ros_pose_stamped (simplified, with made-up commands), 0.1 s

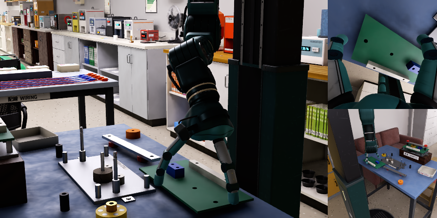R 265 337 876, 0 0 -100, 4 -100 0, 148, tips 0 -91 149, 78 45 149, -79 46 149. Base. Camera 681 1061 1202, -40 -89 -21, -91 41 -1
pose: {position: {x: 0.2654, y: 0.3369, z: 0.8755}, orientation: {x: -1.000, y: -0.019, z: -0.002, w: 0.001}}
gripper: {position: 0.1478}
thumb: {thumb_x: 0.0000, thumb_y: -0.0910, thumb_z: 0.1487}
index: {index_x: 0.0785, index_y: 0.0453, index_z: 0.1485}
middle: {middle_x: -0.0788, middle_y: 0.0455, middle_z: 0.1486}
base: {forward: 0.0000, left: 0.0000, turn_left: 0.000}

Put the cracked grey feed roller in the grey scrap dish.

pose: {position: {x: 0.2727, y: 0.3283, z: 0.9037}, orientation: {x: -1.000, y: 0.001, z: 0.000, w: -0.003}}
thumb: {thumb_x: 0.0000, thumb_y: -0.0830, thumb_z: 0.1522}
index: {index_x: 0.0750, index_y: 0.0433, index_z: 0.1511}
middle: {middle_x: -0.0743, middle_y: 0.0430, middle_z: 0.1516}
base: {forward: 0.0001, left: 0.0000, turn_left: 0.000}
